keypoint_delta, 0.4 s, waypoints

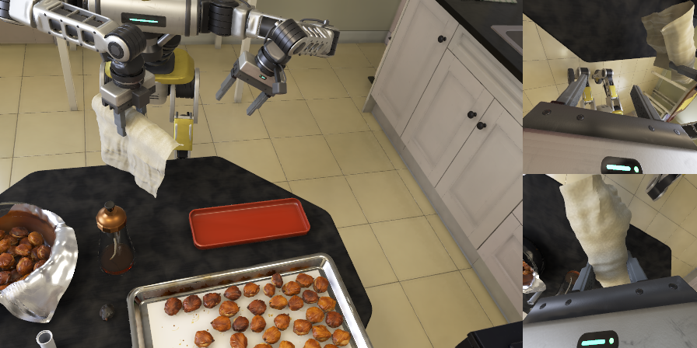R -188 707 781, 0 100 0, 56 0 83, 48. L 44 676 869, -46 89 -4, -88 -46 -9, 79. Camera 893, 11 72 68, 99 -16 0

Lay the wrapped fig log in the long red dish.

R495459506538499492464500507 L498496501487483498479497496
